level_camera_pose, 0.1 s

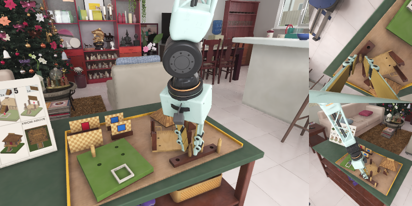R 120 371 500, 17 95 27, -85 0 53, 29. Base. Camera 435, 0 39 92, 100 1 0
R530593375517595527415500553029 B500500500

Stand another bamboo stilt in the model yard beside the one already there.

R530593375517595527415500553000
